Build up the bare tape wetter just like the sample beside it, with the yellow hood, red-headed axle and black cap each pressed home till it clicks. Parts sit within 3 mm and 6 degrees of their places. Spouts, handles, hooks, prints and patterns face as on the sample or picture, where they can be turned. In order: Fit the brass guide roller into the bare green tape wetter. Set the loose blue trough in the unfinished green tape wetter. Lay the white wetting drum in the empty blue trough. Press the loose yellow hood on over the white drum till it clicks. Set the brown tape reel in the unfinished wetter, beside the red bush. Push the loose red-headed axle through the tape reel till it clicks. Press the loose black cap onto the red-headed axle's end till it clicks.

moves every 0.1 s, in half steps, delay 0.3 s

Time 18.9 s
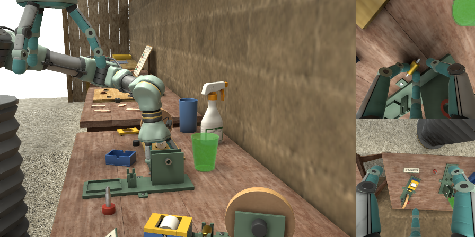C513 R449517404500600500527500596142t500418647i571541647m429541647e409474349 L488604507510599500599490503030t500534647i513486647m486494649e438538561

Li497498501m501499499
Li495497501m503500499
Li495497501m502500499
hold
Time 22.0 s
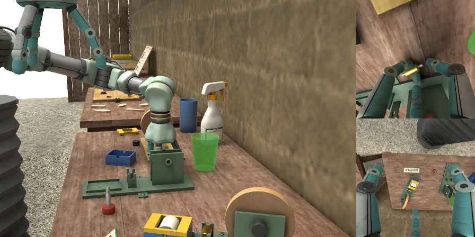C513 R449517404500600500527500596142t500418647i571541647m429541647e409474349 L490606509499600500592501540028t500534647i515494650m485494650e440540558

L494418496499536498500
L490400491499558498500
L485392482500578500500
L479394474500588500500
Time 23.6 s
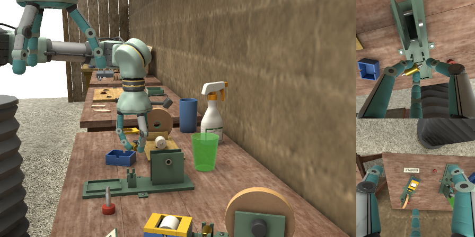C513 R449517404500600500527500596142t500418647i571541647m429541647e409474349 L473580485500600500545500411029t500534647i516494651m485494650e449521551

L495532498500516500500
hold
hold
L497498499
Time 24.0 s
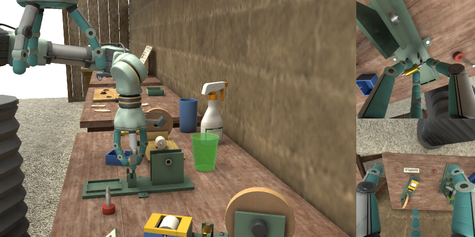C513 R449517404500600500527500596142t500418647i571541647m429541647e409474349 L471590482500600500522500402029t500534647i516494651m485494650e450526549

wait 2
L498500494497502499500
L495504493496504500500
L495512493
L496516495
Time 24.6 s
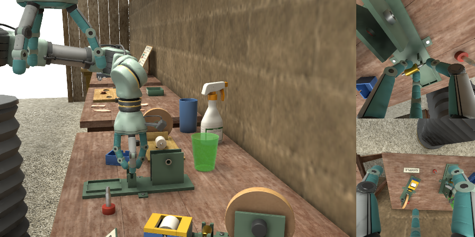C513 R449517404500600500527500596142t500418647i571541647m429541647e409474349 L471591482500600500520500402029t500534647i516494651m485494650e450527549

L497520497
L497520499
L497518499
L497516499
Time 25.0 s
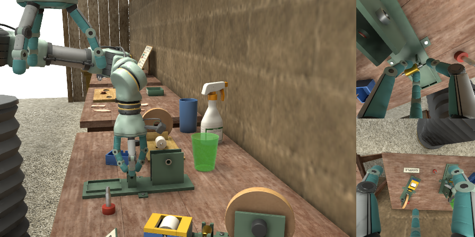C513 R449517404500600500527500596142t500418647i571541647m429541647e409474349 L471594481500600498518498402029t500534647i516494651m485494650e450529549

hold
hold
hold
hold
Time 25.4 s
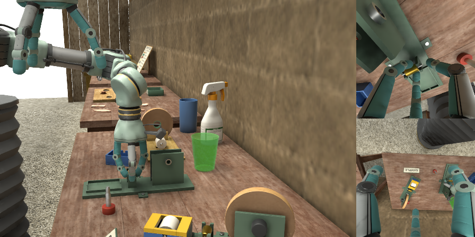C513 R449517404500600500527500596142t500418647i571541647m429541647e409474349 L471597481500600498518498402029t500534647i516494651m485494650e449530549

Li495501498m505501498
L497494499i499500500m501500500
Lt500502500i501499500m499499500
L496490501499498498500t500503500i502498500m498498500
L493476516499492498500t500505500i503498499m497498499
L488462530500482500500t500508500i508495498m492495498
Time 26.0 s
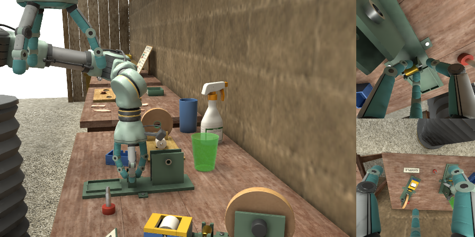C513 R449517404500600500527500596142t500418647i571541647m429541647e409474349 L471598481500600498518498402030t500534647i517494651m484494650e449531548

L481460550501460502500t500514500i518488497m481488497
L476468565501436502500t500520500i523485497m477485498
L473478575501416502500t500518500i520486498m479486498
L473484579501406502500t500509500m488492499
